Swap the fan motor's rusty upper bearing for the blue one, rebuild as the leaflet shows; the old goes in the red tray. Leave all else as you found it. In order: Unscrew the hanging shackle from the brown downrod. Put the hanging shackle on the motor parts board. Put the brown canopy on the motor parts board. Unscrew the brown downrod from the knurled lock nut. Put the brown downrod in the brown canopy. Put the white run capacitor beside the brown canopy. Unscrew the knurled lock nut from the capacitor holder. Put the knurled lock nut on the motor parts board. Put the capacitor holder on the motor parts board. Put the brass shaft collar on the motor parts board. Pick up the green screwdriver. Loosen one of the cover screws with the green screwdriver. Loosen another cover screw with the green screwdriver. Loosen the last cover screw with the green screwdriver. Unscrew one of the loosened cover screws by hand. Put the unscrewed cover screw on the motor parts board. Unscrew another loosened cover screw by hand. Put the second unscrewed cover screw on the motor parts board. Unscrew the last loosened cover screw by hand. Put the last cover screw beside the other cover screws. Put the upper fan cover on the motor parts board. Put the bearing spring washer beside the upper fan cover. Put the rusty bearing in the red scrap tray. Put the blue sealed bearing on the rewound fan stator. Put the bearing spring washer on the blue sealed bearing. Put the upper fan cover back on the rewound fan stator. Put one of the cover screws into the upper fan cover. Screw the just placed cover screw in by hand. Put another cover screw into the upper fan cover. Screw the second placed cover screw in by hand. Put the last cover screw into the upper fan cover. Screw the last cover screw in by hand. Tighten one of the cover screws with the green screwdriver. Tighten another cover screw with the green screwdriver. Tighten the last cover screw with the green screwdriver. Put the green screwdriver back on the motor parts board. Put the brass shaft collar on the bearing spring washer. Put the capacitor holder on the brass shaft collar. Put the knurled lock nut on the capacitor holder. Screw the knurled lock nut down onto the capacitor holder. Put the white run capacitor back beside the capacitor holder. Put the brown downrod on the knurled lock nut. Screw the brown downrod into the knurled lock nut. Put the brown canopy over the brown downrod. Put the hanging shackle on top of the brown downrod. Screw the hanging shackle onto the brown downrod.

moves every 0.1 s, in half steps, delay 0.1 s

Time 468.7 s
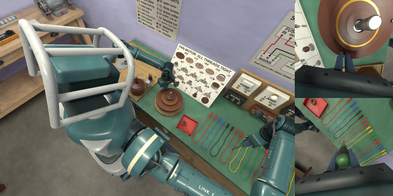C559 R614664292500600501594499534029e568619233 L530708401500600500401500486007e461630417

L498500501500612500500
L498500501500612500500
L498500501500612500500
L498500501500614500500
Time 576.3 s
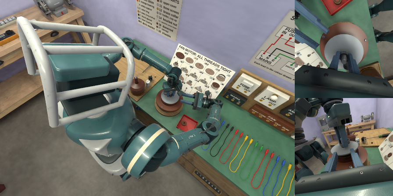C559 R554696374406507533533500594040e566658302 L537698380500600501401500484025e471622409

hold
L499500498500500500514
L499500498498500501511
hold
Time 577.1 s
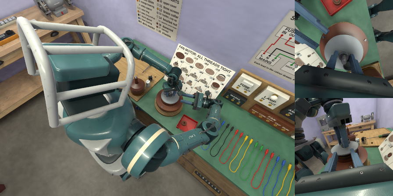C559 R554696374406507533533500594040e566658302 L537697380500600500401500484036e471622409

R479500507 L500478500
R460500514 L500474500
R441500522 L498480501
R435500523 L498488501500500500464
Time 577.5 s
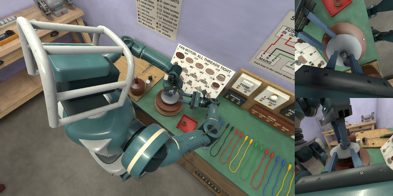C559 R546696377406507533533500594040e567659299 L537692380500600500401500484036e471619410

R442500519
R460500514
R478500509
R488500504
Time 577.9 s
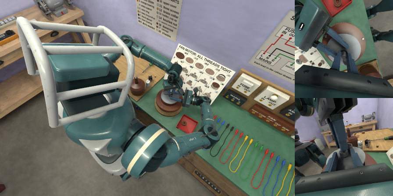C559 R537696380406507533533500594040e567660298 L537692380500600500401500484014e470619410

hold
hold
R501502502500500500475
hold
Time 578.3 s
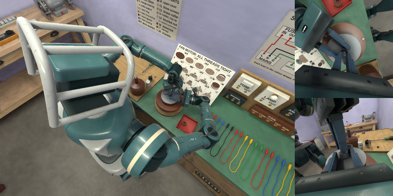C559 R537696381406507533533500594034e567660298 L537692380500600500401500484014e470619410

R500500500
hold
hold
hold
R501500502500506500500
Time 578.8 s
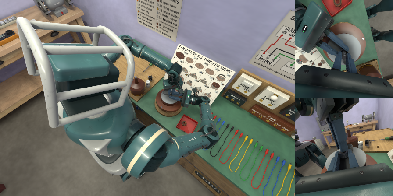C559 R536696380406507533533500594025e567660298 L537692380500600500401500484014e470619410

R501500502500512500500
R501500502500522500500e515498456
R501500502500530500500
R501500502500532500500
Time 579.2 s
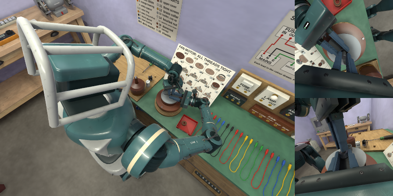C559 R536696381412507546546500589025e569660289 L537692380500600500401500485014e470619410

R501500502500534500500
R501500502500534500500
R501500502500534500500
R501500502500534500500
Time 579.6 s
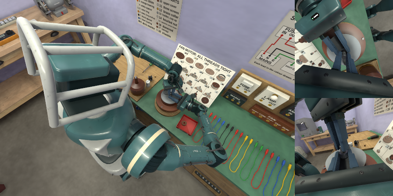C559 R537696381425507566566500575025e570661276 L537692380500600500401500485014e470619410

R501500502500532500500
R503500501500532500500
R503500501500530500500
R503500501500524500500
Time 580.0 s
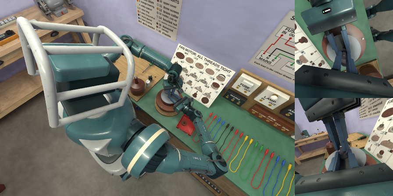C559 R537696381444507583583500556025e568664267 L537692380500600500401500485014e470619410

R502500499500518500500
hold
hold
hold
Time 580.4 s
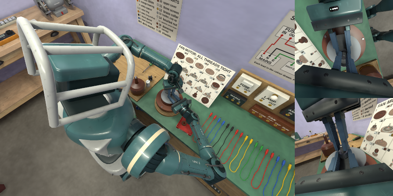C559 R537696381449507586586500551025e567665264 L537692380500600500401500485014e470619410

L501500502500484500500
L501500502500470500500
L500500500500464500500
L500500500500466500500
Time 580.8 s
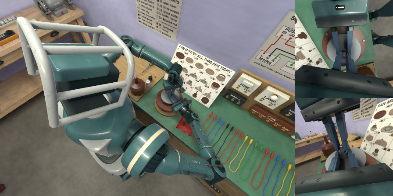C559 R537696381449507586586500551025e567665264 L537692380500600500406500465014e470619410

L500500500500478500500
hold
hold
L500500500500500500536
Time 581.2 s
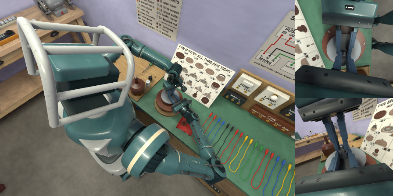C559 R537696381448507585586500552025e567665264 L537692380500600500409500459014e470619410

hold
hold
hold
hold
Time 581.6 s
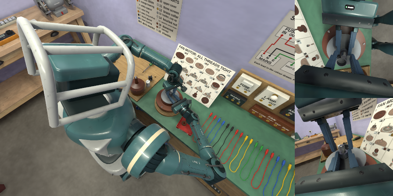C559 R537696381449507586586500551025e567665264 L537692380500600500409500459047e470619410

hold
L500498500
L500488500
L500476500500498500500
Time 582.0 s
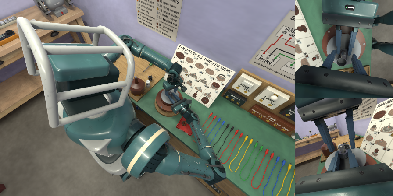C559 R537696381449507586586500551025e567665264 L537691380500600500409500459050e470618410

L496474502500496500500
L490482510500488500500
L476498527500468500500
L460512544500448500500
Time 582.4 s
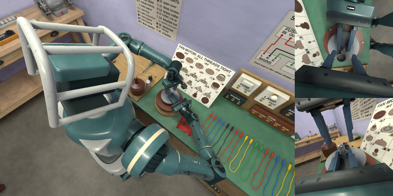C559 R537696381449506586586500551025e567665264 L534687383500600500414500449050e467616412

L449520557500434500500e449490536
L442520562500428500500e443490537
L442520560500428500500
L442522560500426500500
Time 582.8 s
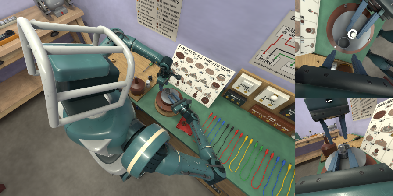C559 R537696381449507586586500551025e567665264 L523692395501600500450500413050e455615420

L442522562500426500500
L442522562498426501500
L444528561499426503500
L445532559501426502500
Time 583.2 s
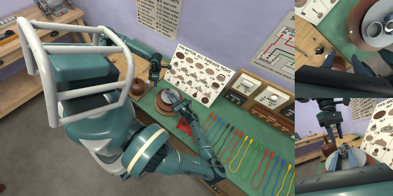C559 R537696381449507586586500551025e567665264 L509698410500600500511500401050e442616426

L447536558500428500500
L449536554500430500500
L461532541500444500500e465506507
Re505492502 L476520527500464500500
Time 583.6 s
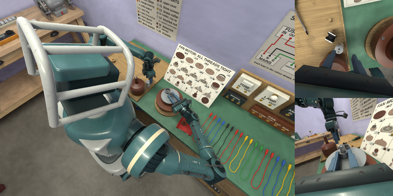C559 R537696381449507586586500551025e567665263 L499705420501600500554500416050e431619429

L490508515501482502500
hold
hold
L499500498
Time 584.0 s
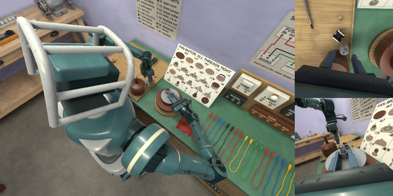C559 R537696381449507586586500551025e567664264 L498706422500600500558500418050e431619429

hold
hold
hold
L502506499
L502514499
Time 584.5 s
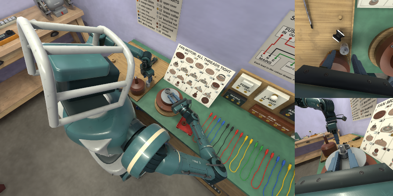C559 R537696381449507586586500551025e567664264 L498706421500600500558500418050e431619429

L502530499
L504542498
L501550497
L500544500
